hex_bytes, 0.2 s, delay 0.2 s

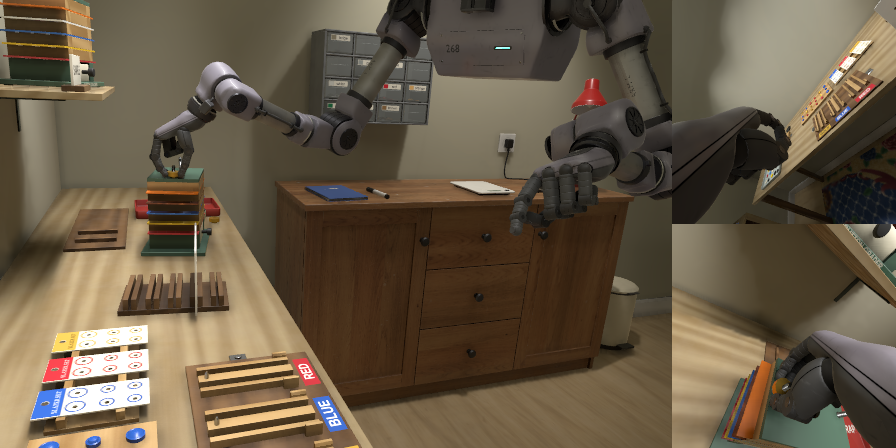R -350 207 1164, 0 100 0, -100 0 3, 20, tips 15 29 124, 22 63 124, 5 65 125, -11 40 59, -27 38 54. L 287 176 641, -10 85 -51, 83 36 44, 0, tips 32 -78 94, 26 -110 121, 5 -40 64, -11 -38 59, -27 -36 54. Base. Camera 396, 1 26 97, 100 -5 0

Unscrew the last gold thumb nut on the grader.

7FD7F38008097F438EF368028317E78007EE7FB8007F27F07FE80A7F47FE8097F3800800800800800800FFF800800800800800800800800800800800800800800800800800800
